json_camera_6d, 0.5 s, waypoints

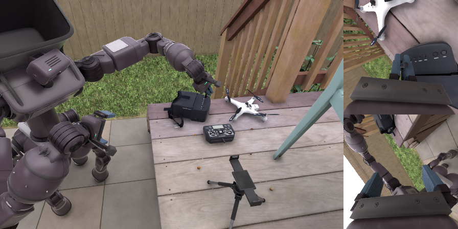R -235 47 726, 30 -9 95, -33 92 20, 93. L 194 -120 1080, 50 53 69, -68 73 -7, 7. Camera 1483, 2 -78 -63
{"right": {"position": [-0.235, 0.047, 0.726], "rotation": [0.896, 0.370, -0.246, -0.329, 0.924, 0.195], "gripper": 0.093}, "left": {"position": [0.194, -0.120, 1.080], "rotation": [0.544, 0.429, -0.721, -0.676, 0.734, -0.073], "gripper": 0.007}}

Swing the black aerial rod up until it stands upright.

{"right": {"position": [-0.234, 0.047, 0.726], "rotation": [0.896, 0.371, -0.246, -0.329, 0.924, 0.195], "gripper": 0.093}, "left": {"position": [0.194, -0.123, 1.082], "rotation": [0.546, 0.204, -0.813, -0.662, 0.700, -0.269], "gripper": 0.000}}
